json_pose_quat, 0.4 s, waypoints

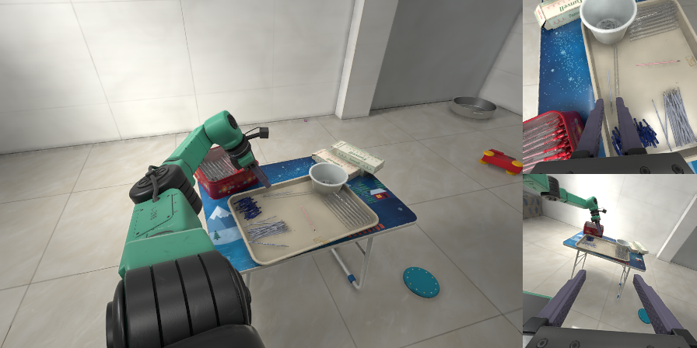R 440 -30 691, 2 96 -28, 98 3 19, 80. L 364 649 536, 50 -10 -86, -18 -98 1, 20. Camera 88 80 1048, 33 72 -61, 91 -42 0
{"right": {"position": [0.440, -0.030, 0.691], "rotation": [0.375, -0.515, -0.612, -0.468], "gripper": 0.080}, "left": {"position": [0.364, 0.649, 0.536], "rotation": [0.027, 0.961, -0.089, 0.260], "gripper": 0.020}}

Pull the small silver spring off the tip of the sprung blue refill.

{"right": {"rotation": [0.375, -0.514, -0.612, -0.469]}, "left": {"position": [0.364, 0.648, 0.532], "rotation": [0.023, 0.961, -0.090, 0.261], "gripper": 0.009}}
